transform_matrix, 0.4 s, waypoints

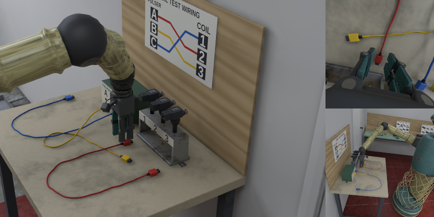R 842 -319 55, 0 1 -100, 41 91 1, 36. Camera -254 -1248 961, 71 50 -49, 58 -81 2
matrix: -0.911 0.413 0.003 0.842 0.413 0.911 0.006 -0.319 -0.001 0.007 -1.000 0.055; gripper: 0.036

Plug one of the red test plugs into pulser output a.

matrix: -0.907 0.421 0.003 0.840 0.421 0.907 0.006 -0.317 0.000 0.007 -1.000 0.021
